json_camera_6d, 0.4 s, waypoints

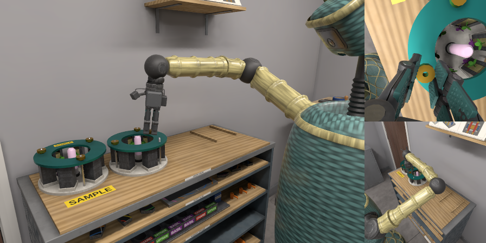R -121 26 967, -13 96 26, -13 -28 95, 25. Base. Camera 1362, 0 -96 -28
{"arm": {"position": [-0.121, 0.026, 0.967], "rotation": [-0.983, -0.088, -0.161, -0.131, -0.280, 0.951], "gripper": 0.025}, "base": [0.000, 0.000, 0.000]}

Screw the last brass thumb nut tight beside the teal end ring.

{"arm": {"position": [-0.089, 0.033, 1.006], "rotation": [-0.942, -0.028, -0.334, -0.315, -0.265, 0.911], "gripper": 0.017}, "base": [0.000, 0.000, 0.000]}
